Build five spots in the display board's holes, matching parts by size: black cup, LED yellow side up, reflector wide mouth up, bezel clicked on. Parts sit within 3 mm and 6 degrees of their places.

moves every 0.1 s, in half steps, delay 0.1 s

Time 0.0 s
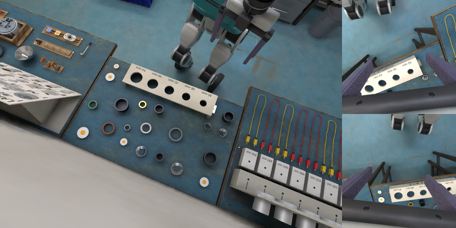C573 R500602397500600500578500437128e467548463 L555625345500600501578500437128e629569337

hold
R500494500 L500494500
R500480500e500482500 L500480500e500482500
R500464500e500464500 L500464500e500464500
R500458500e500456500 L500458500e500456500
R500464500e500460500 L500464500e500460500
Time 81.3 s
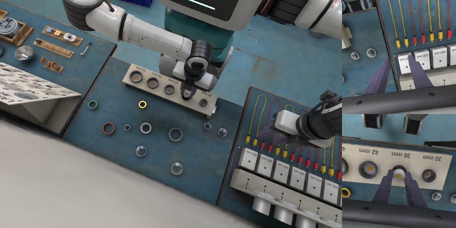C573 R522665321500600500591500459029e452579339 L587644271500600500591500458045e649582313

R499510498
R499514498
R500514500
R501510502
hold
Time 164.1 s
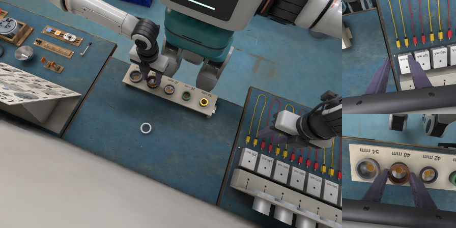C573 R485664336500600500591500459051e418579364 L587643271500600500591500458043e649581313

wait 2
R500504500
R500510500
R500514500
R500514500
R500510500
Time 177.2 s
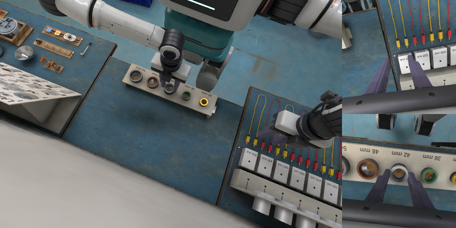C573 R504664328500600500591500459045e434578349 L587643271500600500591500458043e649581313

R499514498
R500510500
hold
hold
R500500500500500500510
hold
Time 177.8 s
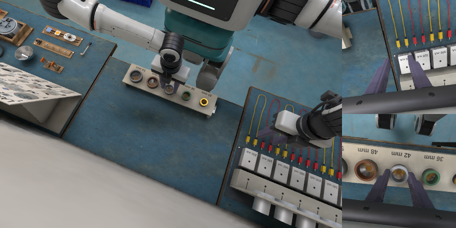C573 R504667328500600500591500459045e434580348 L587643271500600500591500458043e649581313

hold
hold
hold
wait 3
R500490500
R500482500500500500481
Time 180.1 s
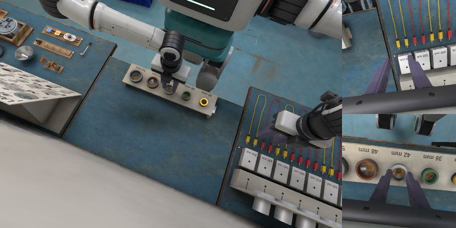C573 R504666328500600500591500459036e434579349 L588644271500600500591500458043e649581313

hold
hold
hold
R500506500
R500512500
R500512500
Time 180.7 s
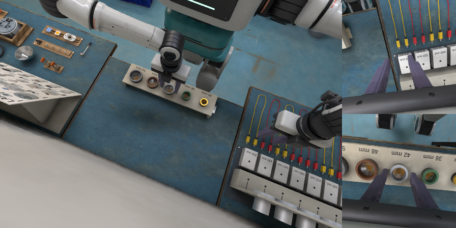C573 R504666328500600500591500459055e434579349 L587643271500600500591500458043e649581313

R500508500
hold
R500502500
R500500500500500500485
hold
R500500500
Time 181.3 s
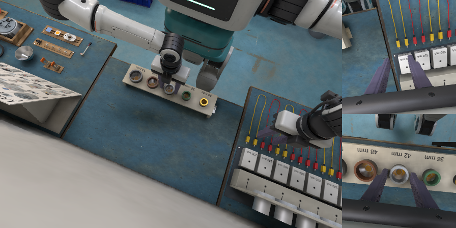C573 R504668328500600500591500459055e434580348 L587643271500600500591500458043e649581313

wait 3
R500500500500500500494
hold
hold
R500496500
R500490500
hold
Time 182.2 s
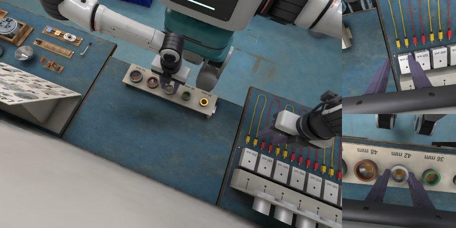C573 R504668328500600500591500459045e434580348 L587643271500600500591500458043e649581313

hold
hold
R500504500
R500508500
hold
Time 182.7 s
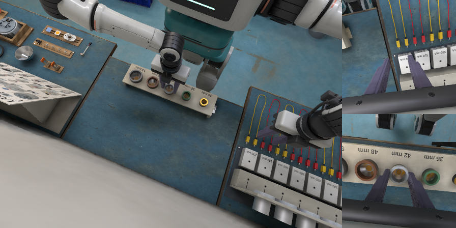C573 R504667328500600500591500459045e434580349 L587643271500600500591500458043e649581313

R500502500500500500510
hold
hold
hold
hold
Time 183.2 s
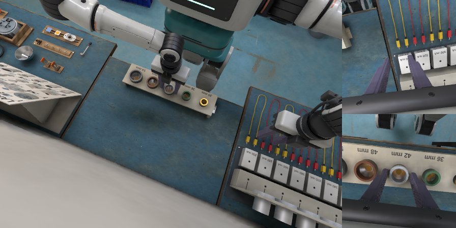C573 R504668328500600500591500459055e434580348 L587643271500600500591500458043e649581313

hold
R496482502
R488464503
R467456509
R446456516500500500506e452470548
R430458521e440474562
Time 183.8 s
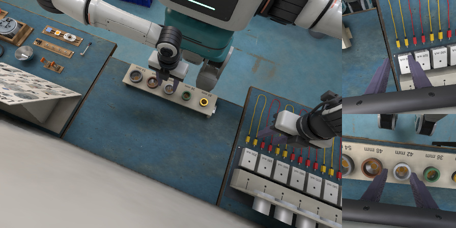C573 R500661329500600500591500459055e431577352 L588644271500600500591500458043e649581313

R420460523502500499517e438484572
R417462525e440488580
R417464525501500502527e445492582
R417464525501500502500e449496587
R415466525501500502535e458498587
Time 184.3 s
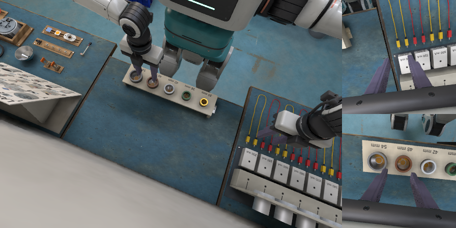C573 R479650335500600500591499459055e414572372 L587644271500600500591500458043e649581313

R417468525e464502586
R422472522e474506578
R438478517
R456484514
R476490506
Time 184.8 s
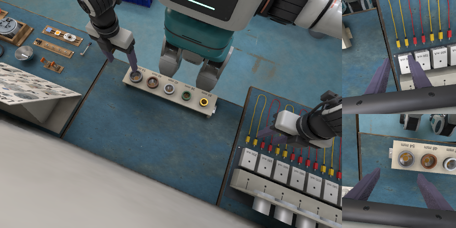C573 R458642341501600499591499459090e405574395 L587643271500600500591500458043e649581314

hold
hold
hold
hold
hold
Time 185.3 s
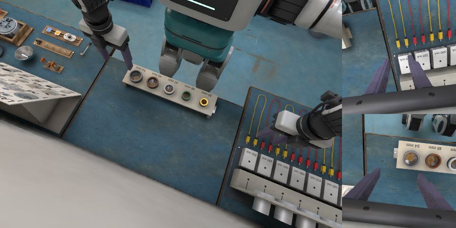C573 R455641342500600500591500459090e404574398 L587643271500600500591500458043e649581313

hold
hold
hold
hold
hold
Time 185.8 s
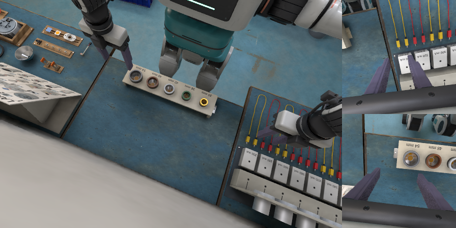C573 R455641342500600500591500459090e404574398 L587643271500600500591500458043e649581313

hold
hold
hold
hold
hold
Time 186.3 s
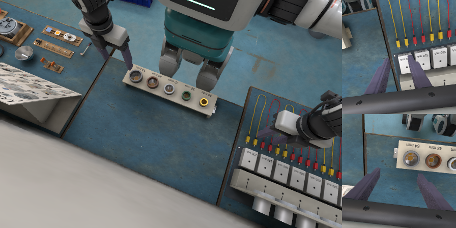C573 R455641342500600500591500459090e404574398 L587643271500600500591500458043e649581313

done
